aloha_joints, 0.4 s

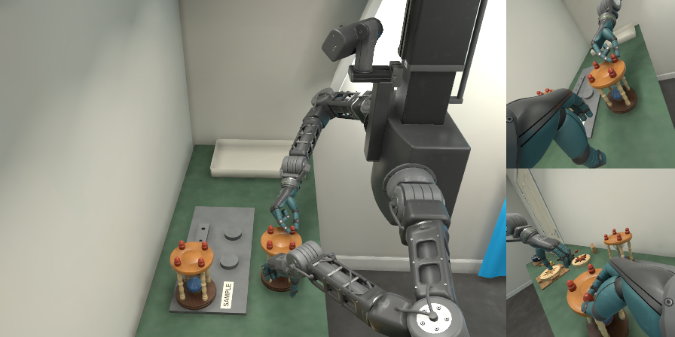R joints 51 62 -86 131 66 -20 52, 321 -10 185, -39 67 -63, 86 50 0, 4, tips 17 35 124, 15 62 125, 7 45 62, -10 43 56. L joints 1 85 -24 139 71 -42 -4, 347 218 176, 0 -1 -100, -57 82 -1, 66, tips 15 -7 124, 21 -87 126, 4 -88 125, -12 -88 122. Torso joints 456. Base. Camera 373 1136 1184, 5 -83 -56, -100 -5 -1
[0.015, 1.479, -0.426, 2.433, 1.239, -0.725, -0.064, 0.69, 0.015, -0.007, 0.124, 0.021, -0.087, 0.126, 0.004, -0.088, 0.125, -0.012, -0.088, 0.122, 0.891, 1.077, -1.504, 2.289, 1.154, -0.354, 0.914, 0.04, 0.017, 0.035, 0.124, 0.015, 0.062, 0.125, 0.007, 0.045, 0.062, -0.010, 0.043, 0.056, 0.456, 0.000, 0.000, 0.000]

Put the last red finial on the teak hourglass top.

[0.015, 1.479, -0.426, 2.433, 1.240, -0.725, -0.064, 0.69, 0.015, -0.006, 0.124, 0.022, -0.087, 0.125, 0.004, -0.088, 0.125, -0.012, -0.088, 0.122, 0.929, 1.056, -1.505, 2.299, 1.123, -0.431, 0.883, 0.00, 0.017, 0.038, 0.123, 0.016, 0.058, 0.124, 0.007, 0.045, 0.062, -0.010, 0.043, 0.056, 0.456, 0.000, 0.000, 0.000]
